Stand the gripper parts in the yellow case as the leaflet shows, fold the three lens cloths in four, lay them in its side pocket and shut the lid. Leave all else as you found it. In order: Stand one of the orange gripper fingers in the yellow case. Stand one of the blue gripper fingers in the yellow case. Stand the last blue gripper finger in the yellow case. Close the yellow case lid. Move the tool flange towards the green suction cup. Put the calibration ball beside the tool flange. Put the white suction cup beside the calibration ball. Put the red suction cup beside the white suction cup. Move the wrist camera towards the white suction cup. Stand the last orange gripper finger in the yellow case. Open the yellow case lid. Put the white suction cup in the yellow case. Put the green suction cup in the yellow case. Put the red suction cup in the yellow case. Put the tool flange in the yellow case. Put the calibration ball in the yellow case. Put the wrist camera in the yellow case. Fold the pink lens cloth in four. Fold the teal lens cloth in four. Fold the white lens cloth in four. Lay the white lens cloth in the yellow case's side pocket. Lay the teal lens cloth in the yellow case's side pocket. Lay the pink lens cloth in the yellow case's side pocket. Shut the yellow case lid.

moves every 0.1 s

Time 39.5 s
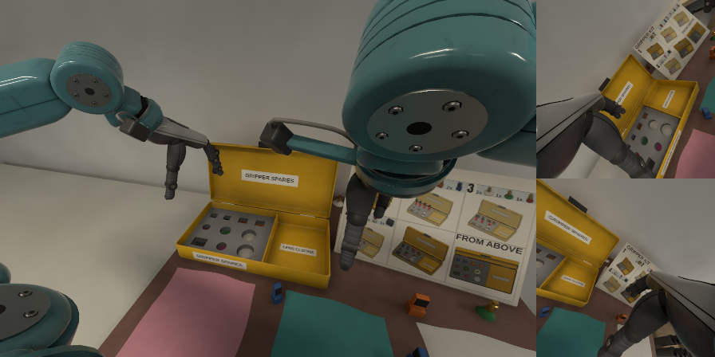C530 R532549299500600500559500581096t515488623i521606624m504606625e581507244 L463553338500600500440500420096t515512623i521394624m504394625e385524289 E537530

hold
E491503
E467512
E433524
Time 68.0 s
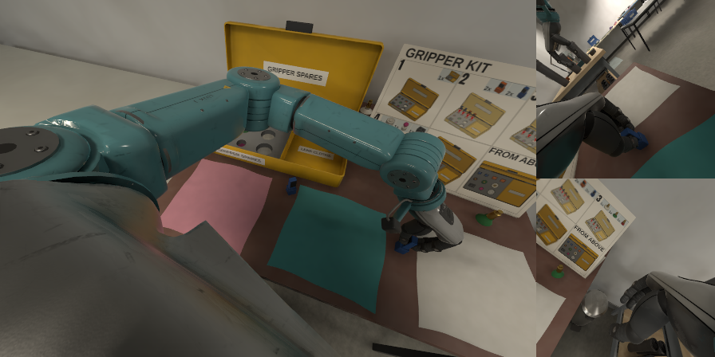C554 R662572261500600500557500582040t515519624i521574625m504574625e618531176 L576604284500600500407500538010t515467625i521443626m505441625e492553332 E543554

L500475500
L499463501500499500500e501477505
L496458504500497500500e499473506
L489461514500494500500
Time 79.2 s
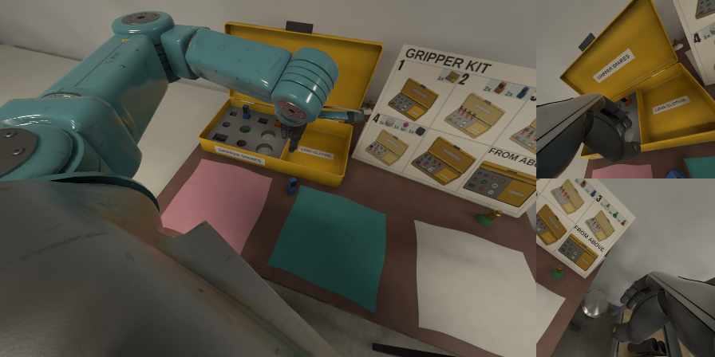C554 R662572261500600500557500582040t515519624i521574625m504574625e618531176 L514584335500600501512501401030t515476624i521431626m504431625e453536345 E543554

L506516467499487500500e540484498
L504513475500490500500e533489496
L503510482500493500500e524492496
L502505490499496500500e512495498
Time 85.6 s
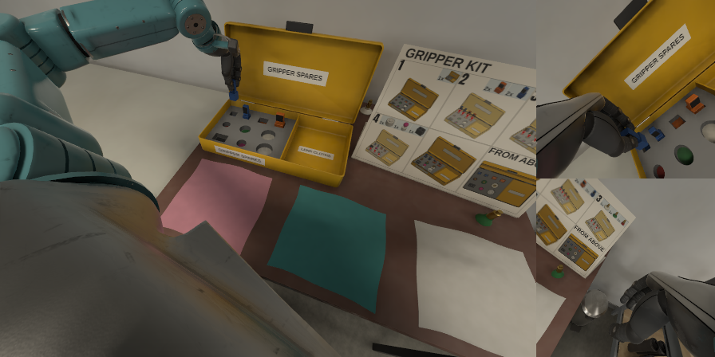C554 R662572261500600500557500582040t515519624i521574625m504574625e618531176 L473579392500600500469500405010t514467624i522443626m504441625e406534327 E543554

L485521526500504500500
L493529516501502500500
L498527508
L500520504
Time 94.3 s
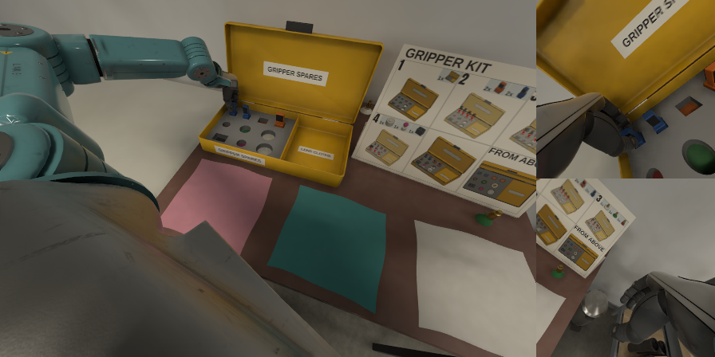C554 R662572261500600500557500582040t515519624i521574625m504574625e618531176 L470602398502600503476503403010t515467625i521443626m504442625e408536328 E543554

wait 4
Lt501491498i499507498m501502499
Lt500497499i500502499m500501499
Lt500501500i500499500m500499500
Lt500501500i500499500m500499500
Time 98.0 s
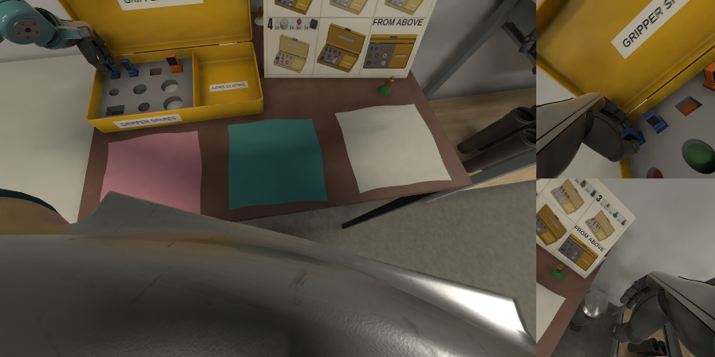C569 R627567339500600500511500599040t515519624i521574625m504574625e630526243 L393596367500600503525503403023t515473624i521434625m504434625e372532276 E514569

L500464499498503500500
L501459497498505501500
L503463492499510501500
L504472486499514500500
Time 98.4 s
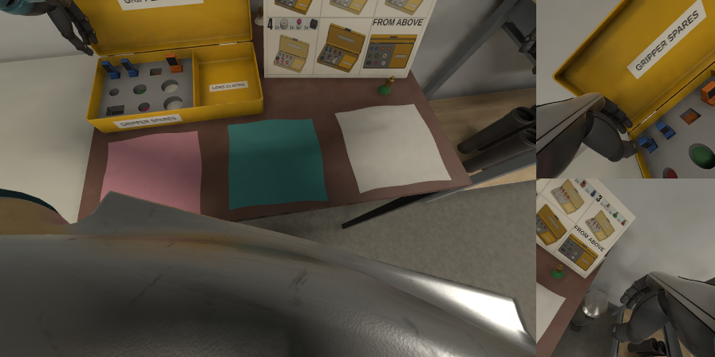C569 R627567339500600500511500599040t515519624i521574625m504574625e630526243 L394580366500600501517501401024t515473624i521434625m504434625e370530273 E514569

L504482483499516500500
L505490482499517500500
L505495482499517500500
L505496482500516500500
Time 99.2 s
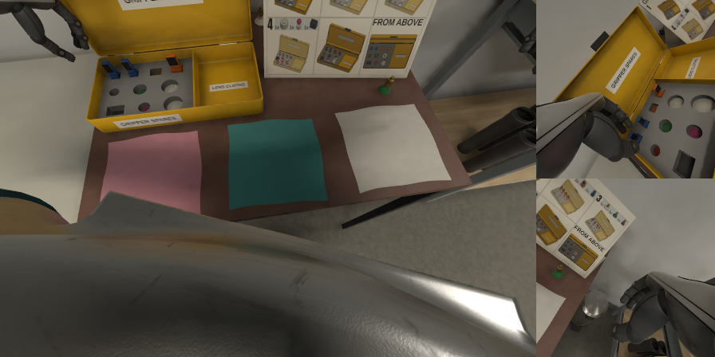C569 R627567339500600500511500599040t515519624i521574625m504574625e630526243 L398573350500600501468501405024t515473624i521434625m504434625e367533259 E514569

L505498481499517500500e500508490
L505498481499516500500
L505497481500516500500
L505498481500517500500
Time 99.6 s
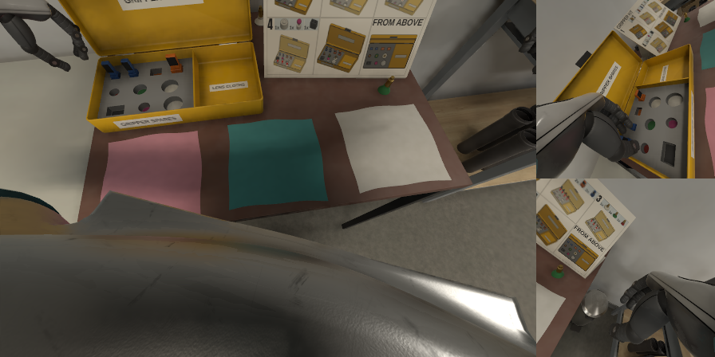C569 R627567339500600500511500599040t515519624i521574625m504574625e630526244 L400572342500600501446501416024t515473624i521434625m504434625e367536255 E514569

L505497482499517500500
L505497482499516500500
L505497481500516499500
L505497481500517499500
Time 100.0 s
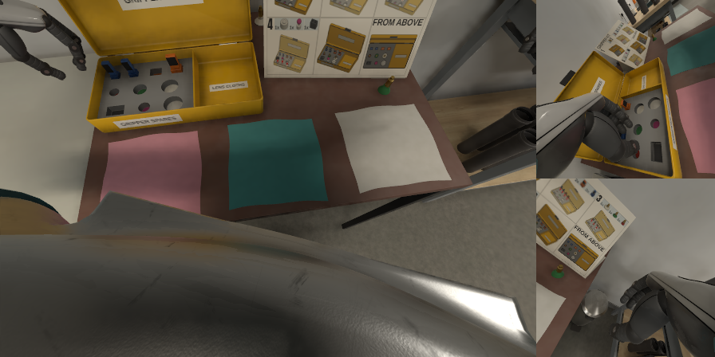C569 R627567339500600500511500599040t515519624i521574625m504574625e630526243 L402571334500600501427501432024t515473624i521434625m504434625e366537251 E514569

L505498481499517500500
L505498482499517500500
L505497481500516500500
L505497481500516500500e501505498
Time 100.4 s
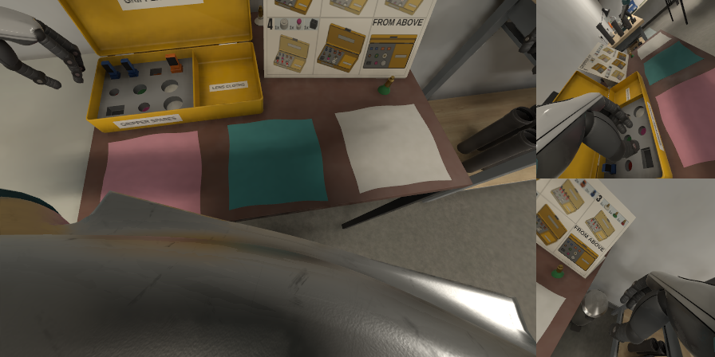C569 R627567339500600500511500599040t515519624i521574625m504574625e630526243 L405570326500600501412501452024t515473624i521434625m504434625e366538249 E514569

L505497481500517500500
L505498482499517500500
L505498481499516500500
L505497481500516500500
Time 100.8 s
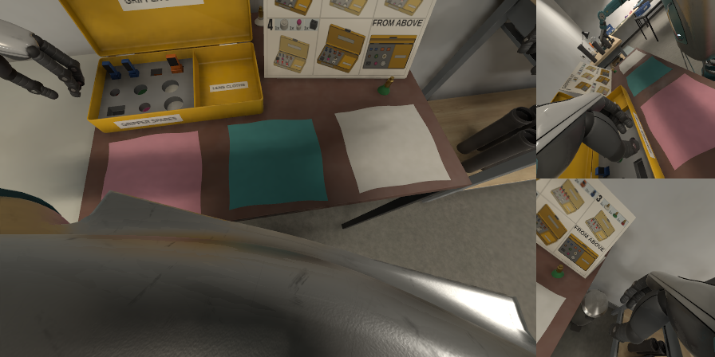C569 R627568340500600500511500599040t515519624i521574625m504574625e630527244 L407569318500600501403500475024t515473624i521434625m504434625e367540248 E514569

L505497481500517500500
L505498482499517500500
L504498483499515500500
L504498485499513500500
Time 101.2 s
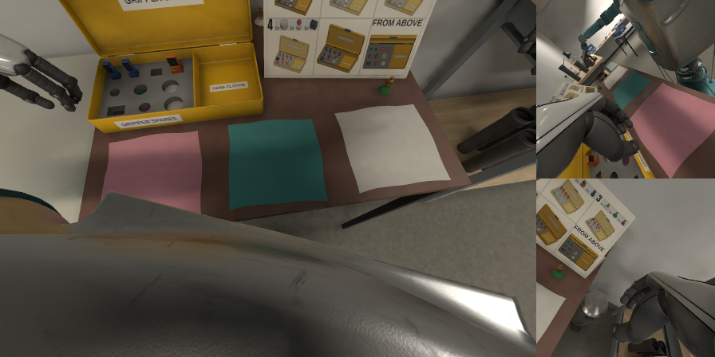C569 R627568340500600500511500599040t515519624i521574625m504574625e630527244 L409568310500600501400500499024t515473624i521434625m504434625e367540248 E514569

L503498487500511500500
L502499491500508500500
hold
L501500499
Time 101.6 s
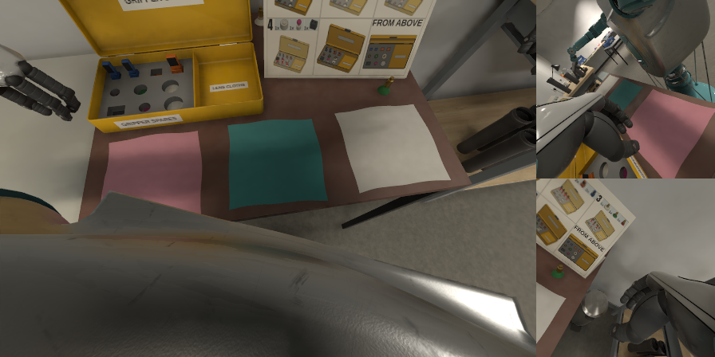C569 R627568340500600500511500599040t515519624i521574625m504574625e630527244 L410568306500600501401500510024t515473624i521434625m504434625e367540248 E514569

hold
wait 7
Lt500503501i499495501m500503498
Lt500514503i498483503m501514488
Lt500528502i496472501m502523469
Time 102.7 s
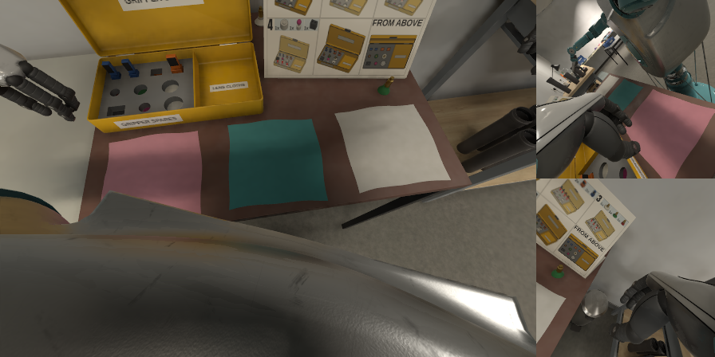C569 R627568340500600500511500599040t515519624i521574625m504574625e630527244 L410568306500600500401500510029t514478625i520427627m504440621e367540248 E514569

Lt501532499i495468497m502518458
Lt501525496i496478496m501505468
Lm501500485
Lm500500494
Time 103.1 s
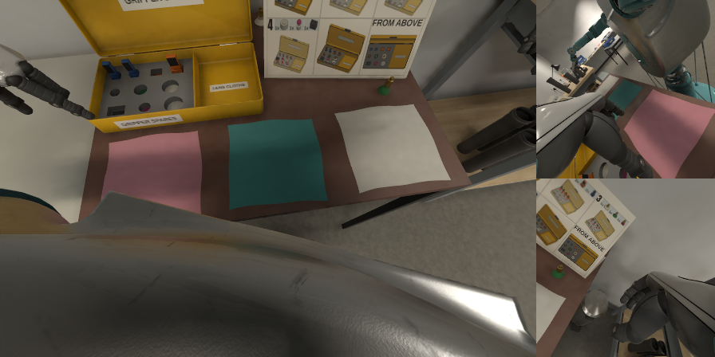C569 R627568340500600500511500599040t515519624i521574625m504574625e630527244 L410568306500600500401500510069t515510624i516396624m506456578e367540248 E514569

Lm500500496
hold
hold
hold
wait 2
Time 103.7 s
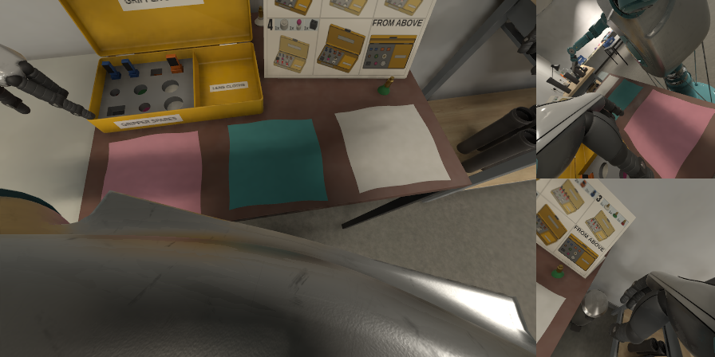C569 R627568340500600500511500599040t515519624i521574625m504574625e630527244 L410568306500600500401500510071t515512623i515396624m506456575e367540248 E514569

L503494508502499500500t500497501i500501500e500500507
L506488518504498500500e500497515
L509482527506497500500e501492523
L511478532507496500500e501489524
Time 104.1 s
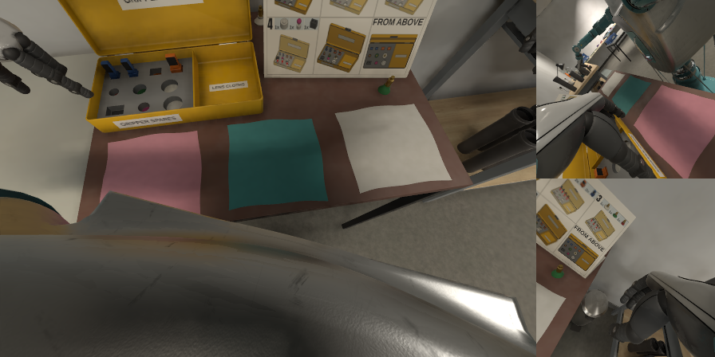C569 R627567339500600500511500599040t515519624i521574625m504574625e630526243 L413561314500600507400500507066t515510624i516401626m506456575e367538253 E514569

L512476534507495500500e502486526
L512476535508495500500e504486526
L512477535508496501500
L511477534508496501500
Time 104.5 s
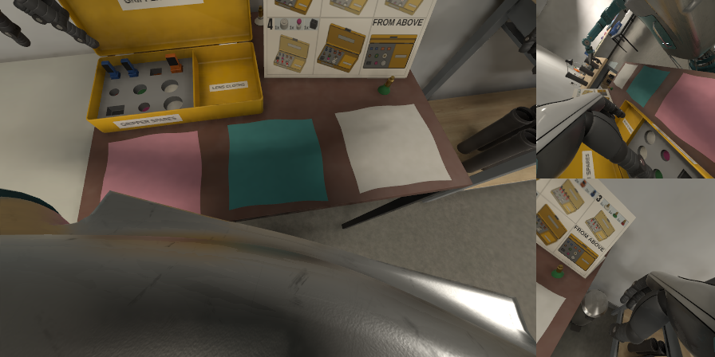C569 R627567339500600500511500599040t515519624i521574625m504574625e630526243 L418551330498598517400498500066t515509624i516401626m506456575e368532265 E514569

L512477534508495500500
L512476534508495500500
L512476534509496500500
L512477535509496500500
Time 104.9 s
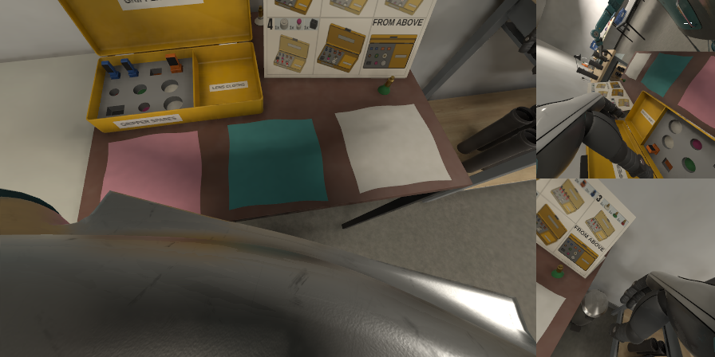C569 R627567339500600500511500599040t515519624i521574625m504574625e630526243 L423541345497596529400499494066t515509624i516401626m506456575e371525275 E514569

L511478535508495500500
L511478535508495500500
L512481537507496500500e515483522
L511484539506497501500e517481522
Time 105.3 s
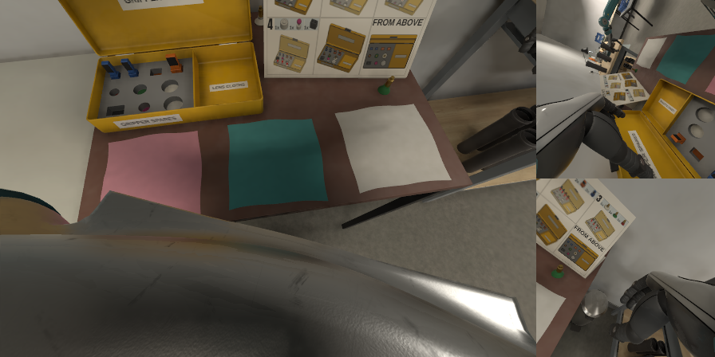C569 R627567339500600500511500599040t515519624i521574625m504574625e630526244 L428532361495593537401500487066t515509624i516401626m506456575e377519285 E514569

L510489540505498501500
L510495542504498500500
L509500543
L508503543
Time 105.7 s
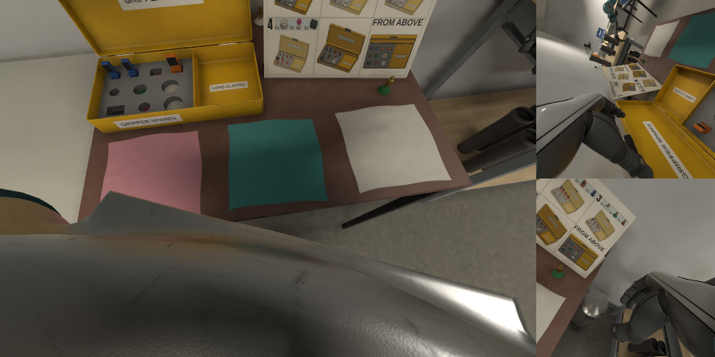C569 R627567339500600500511500599040t515519624i521574625m504574625e630526244 L431530379494591541401500485066t515509624i516401626m506456575e387513296 E514569

L507505540
L507505535
L505504527
L503503519
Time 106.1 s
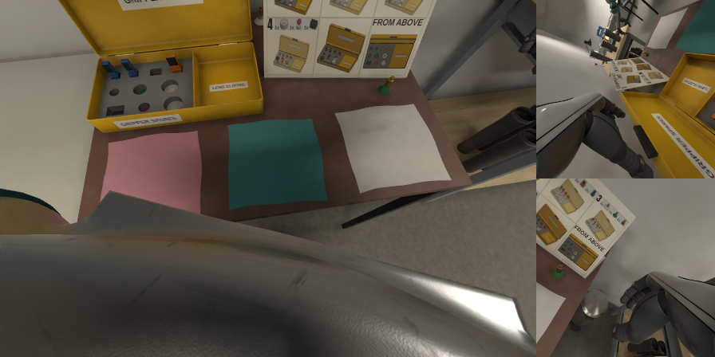C569 R627567339500600500511500599040t515519624i521574625m504574625e630526243 L434532393494591541401500485066t515509624i516401626m506456575e400511307 E514569

L501501511
hold
L500500500
hold
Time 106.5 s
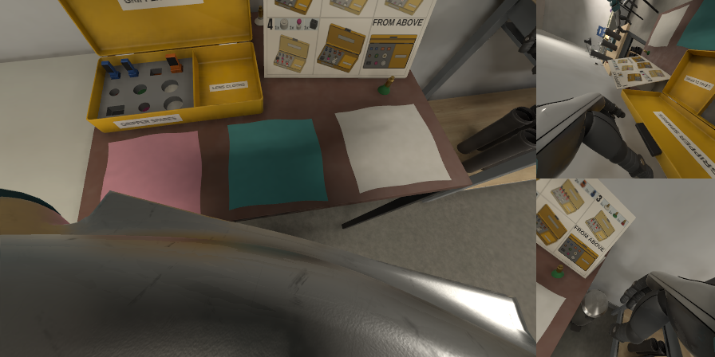C569 R627567339500600500511500599040t515519624i521574625m504574625e630526244 L434532395494591541401500485066t515509624i516401626m506456575e403511309 E514569

hold
hold
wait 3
L500507500t500498500i500499499
L501514500501499500500t500495501i500502500
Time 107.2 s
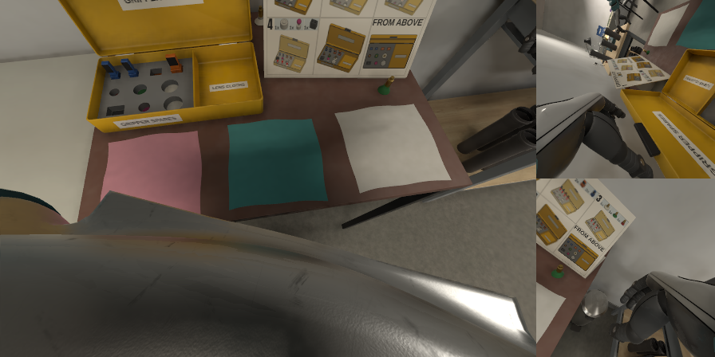C569 R627567339500600500511500599040t515519624i521574625m504574625e630526244 L434534395494591541401500485063t515508624i516403626m506456575e402512309 E514569

L500517501t500498500i500498499
Re500500501 L500516502t500494501i500501500m500500498e495504498
L500516504t500498500i500497499m500501500
L500515505t500496501i500498500m500500499
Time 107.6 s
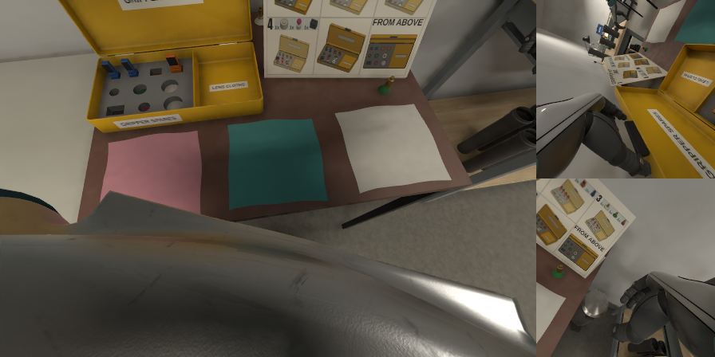C569 R627567339500600500511500599040t515519624i521574625m504574625e630526244 L434541396493590542401500484056t516503625i516408627m506457574e400514308 E514569

L499510504t500501499i500492498m500500501
Lt499500500i500494499
L500500500t500493501i500503501m500500499
Lt500501500i500501500m501500500
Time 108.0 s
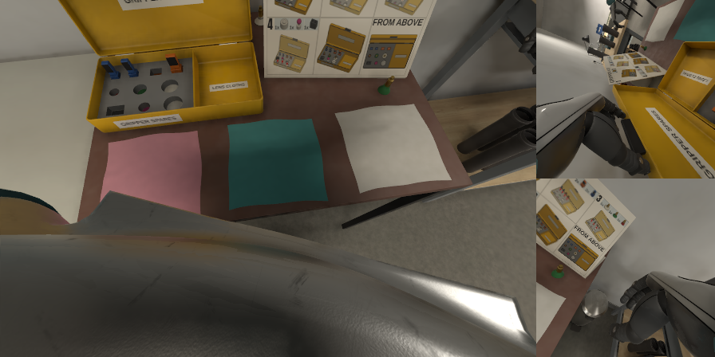C569 R627567339500600500511500599040t515519624i521574625m504574625e630526244 L434543397494590542401500484054t515500625i516405627m506456574e400515309 E514569

Lt500496500i499502500m500500499
Lt500491501i500506501m500500497
Lt500486501i500510501
Lm500500497
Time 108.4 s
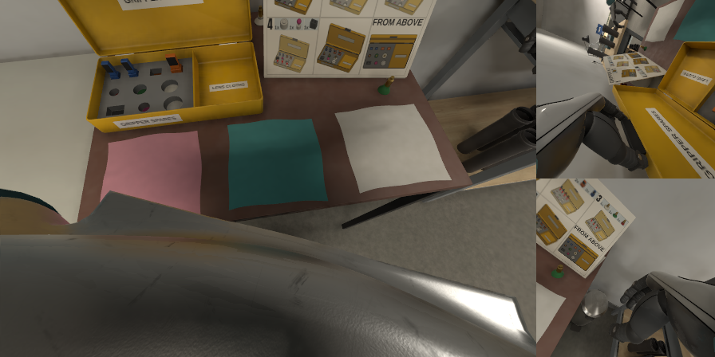C569 R627567339500600500511500599040t515519624i521574625m504574625e630526244 L434543396494590542401500485046t515495626i516412628m506456571e400515309 E514569

Lt501491500m500500497
Lt501490500i500504500m500500497
L499500501m500500497
L500500501m500500497
Lm500500497
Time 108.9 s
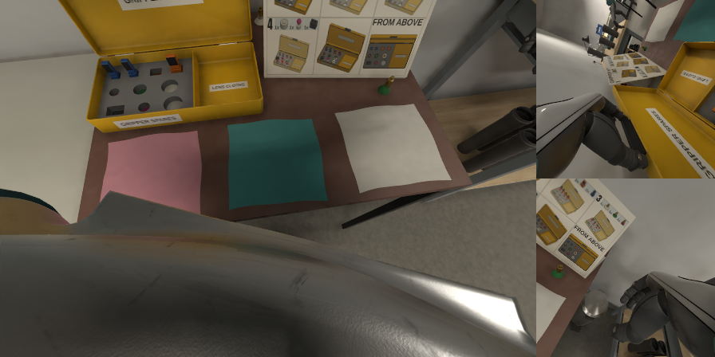C569 R627567339500600500511500599040t515519624i521574625m504574625e630526244 L434543397494590542401500485046t515495626i516413628m506456566e400515309 E514569

hold
Li499504500m500499498
hold
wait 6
L500500497
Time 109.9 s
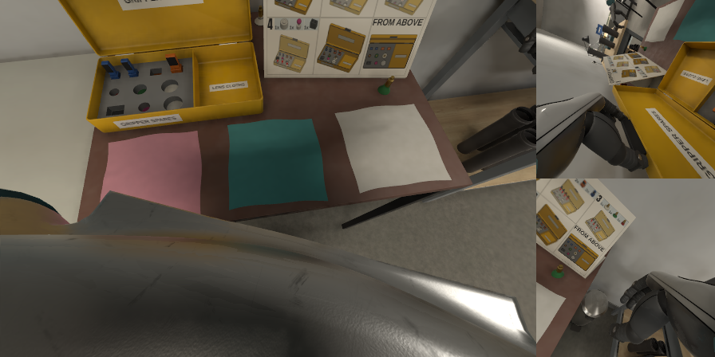C569 R627567339500600500511500599040t515519624i521574625m504574625e630526244 L434543396494590542401500485046t515495626i516413628m506455564e400515309 E514569

L501499492
L502498486
L502498483
L503498482t503489500m500500499
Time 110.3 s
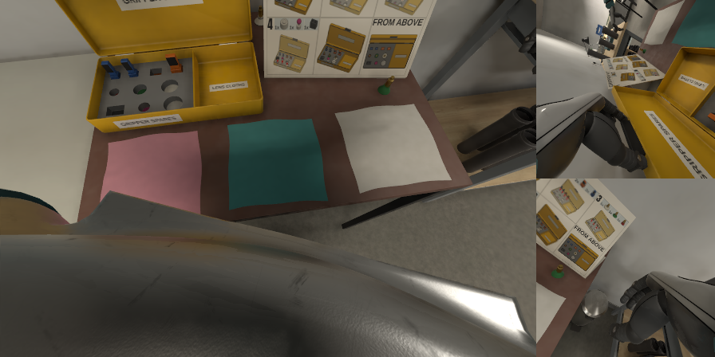C569 R627567339500600500511500599040t515519624i521574625m504574625e630526243 L435542391493590542401500485046t514495626i515413628m506455564e395516305 E514569

L503499482
L503500482
L503500482
L502501482
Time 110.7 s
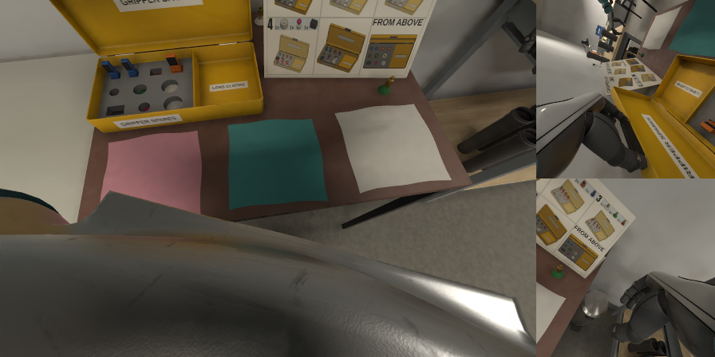C569 R627567339500600500511500599040t515519624i521574625m504574625e630526243 L436542383493590543401500485046t514495625i516413628m506455563e389517300 E514569

L502502482
L503502483
L503503483
L503504483t505489500i499504500e491501489
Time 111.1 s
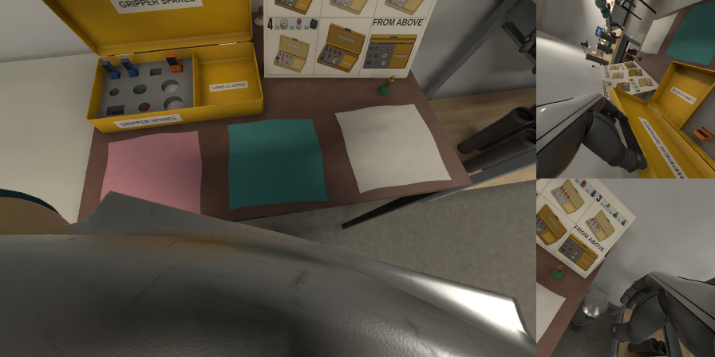C569 R627567339500600500511500599040t515519624i521574625m504574625e630526243 L438543376493590543401500485046t514495625i516413628m506455563e385518295 E514569

L503504483e491500489
L503505483
L502506483
L502506483
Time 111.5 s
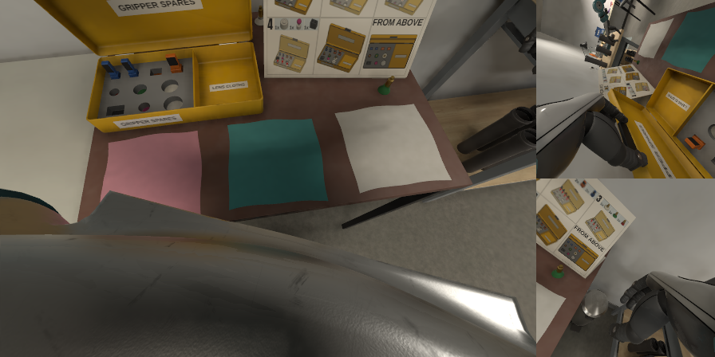C569 R627567339500600500511500599040t515519624i521574625m504574625e630526244 L439545368493590542401500485037t517489625i515418629m506455563e381519291 E514569

L503506484t502490500i500503499
L502506484t498494499i501503498
L502507485t497503499i500499499m500501512
L502505491t498499499i500507499
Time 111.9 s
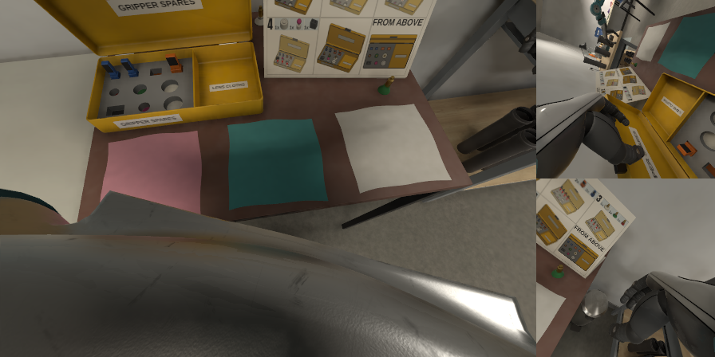C569 R627567339500600500511500599040t515519624i521574625m504574625e630526244 L440547362493590543401500484030t516484625i515422628m506457569e378521286 E514569

L501502497t499496500i500486498
Lt499495500i500491498
Lt499495500i500498498
Lt500495500i500497499
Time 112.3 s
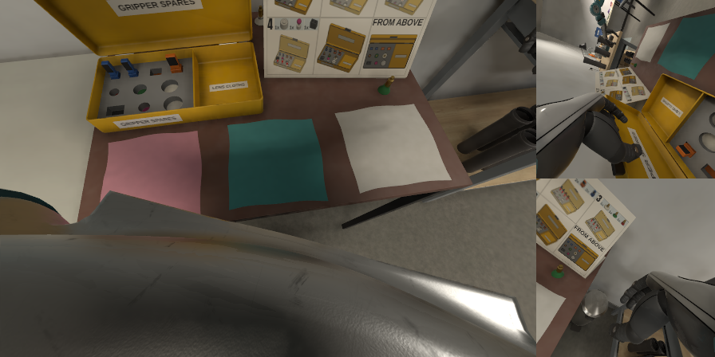C569 R627567339500600500511500599040t515519624i521574625m504574625e630526243 L440548361493590542401500484027t515479625i515417626m506456574e377522286 E514569

Li500501499
Lt500496500i500503500
Lt500496500i500504500
Lt500496500i500505500
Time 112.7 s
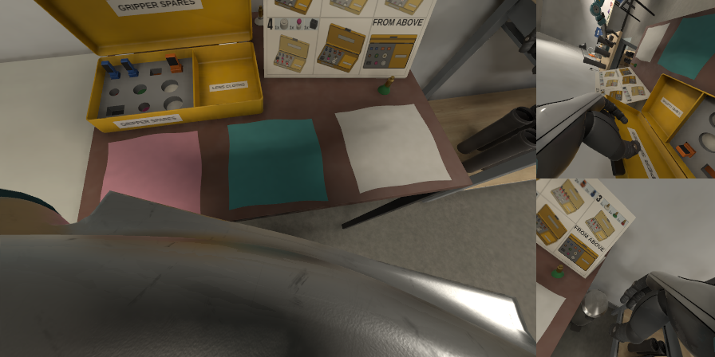C569 R627567339500600500511500599040t515519624i521574625m504574625e630526243 L440548361493590542401500484021t515473625i515419626m506456575e377522286 E514569

Lt500496500i500505500
Lt500496500i500505500
Lt500496500i500505500
Li500506500
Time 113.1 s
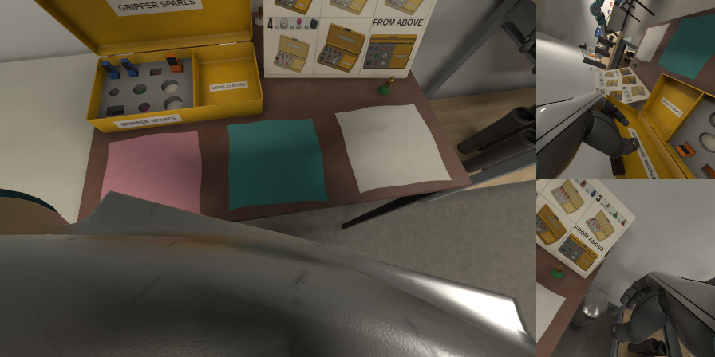C569 R627567339500600500511500599040t515519624i521574625m504574625e630526243 L440548361493590542401500484013t516469625i515425626m506456575e377522286 E514569

Lt500496500i500506500
Lt500496500i500506500
Lt500496500i500506500
Lt500496500i500506500
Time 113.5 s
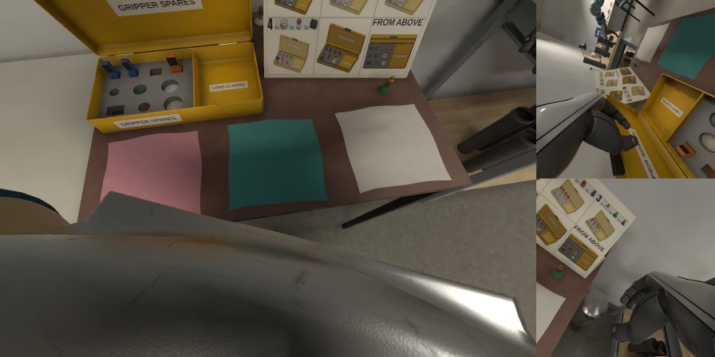C569 R627567339500600500511500599040t515519624i521574625m504574625e630526243 L440548361493590542401500484005t516464625i515433626m506456575e377522286 E514569

Lt499496500i500506500
Lt499496500i500506500
Lt499495500i500506500
Lt500496500i501507500
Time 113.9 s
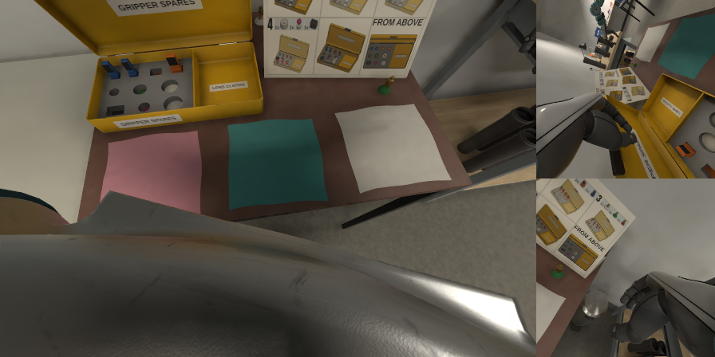C569 R627567339500600500511500599040t515519624i521574625m504574625e630526243 L440548361493590542401500484000t515459625i516440626m506456575e377522286 E514569

Li501507500
Li501507500
Lt500498499i500504499
Lt501490496i502510496m500500498
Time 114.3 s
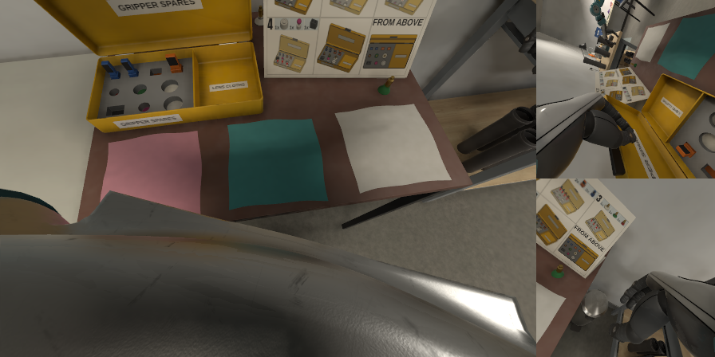C569 R627567339500600500511500599040t515519624i521574625m504574625e630526243 L440548361493590542401500484000t515458625i516446626m506456574e377522286 E514569

Lt501491497i501508497m500500497
Lt500495499i501504499m500500497
Lt500499499i500501500m500501499
Lt500512502i500488502m499500512
Lt499530503i499466502m498490535
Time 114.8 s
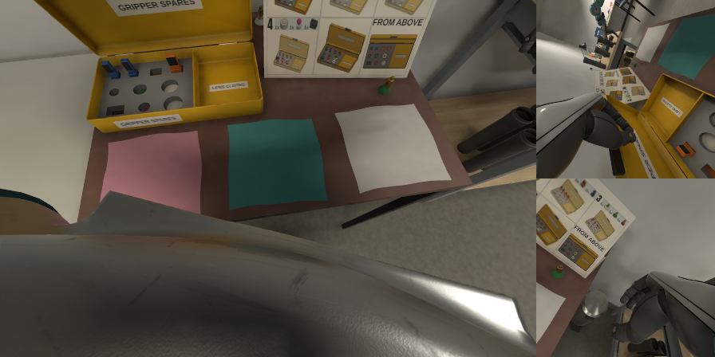C569 R627567339500600500511500599040t515519624i521574625m504574625e630526243 L440548361493590542401500484000t515459625i516443627m506457575e377522286 E514569

Lt501541501i502457499m498461549
Lt501540498i504463496m499439538
Lt501528496i505480496m500451516
hold
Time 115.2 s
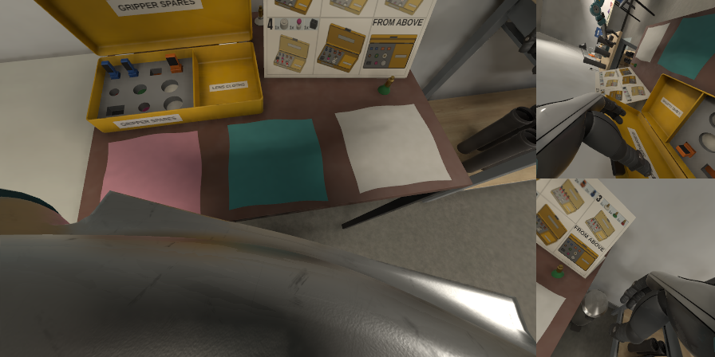C569 R627567339500600500511500599040t515519624i521574625m504574625e630526243 L440548361493590542401500484092t516506625i520396625m504402626e377522286 E514569

Lt500506498m500491499
Lt500499500m500500499
L500496500499497500500t499492501i500506501m500507500
L499489499497494499500t499487501i500511501m500512500
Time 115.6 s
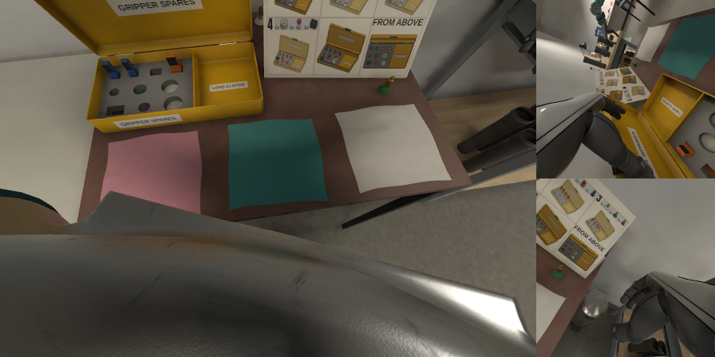C569 R627567339500600500511500599040t515519624i521574625m504574625e630526243 L440547361493591542401500483095t516508624i521397625m504398625e377521286 E514569

L498482498495490498500t500486500i500512500m500512500
L497477497493487497500t500489500i500511500m500512500
L497474497493485497500t500499500i500501500m500501500
L497474498493485497500t500493500i500505500m500504500
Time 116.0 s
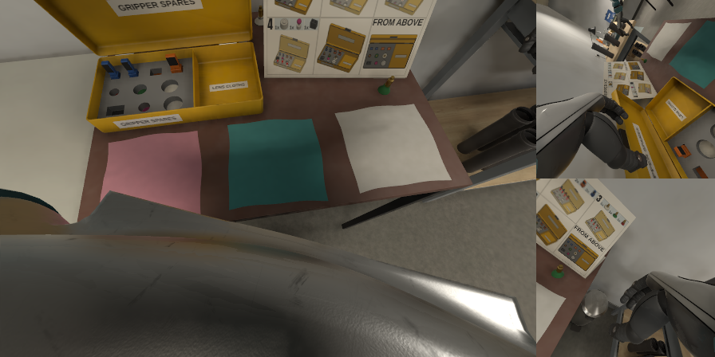C569 R627567339500600500511500599040t515519624i521574625m504574625e630526243 L439538360490594532406501466069t515494624i521410625m504412625e379518287 E514569

L497475501493484497500t500496500i500503500
L496478504493484497500t500497500i500505500m500505500
L494482509494484497500t500497500m500501500
L493485514494484497500t500491500i500506500m500503500
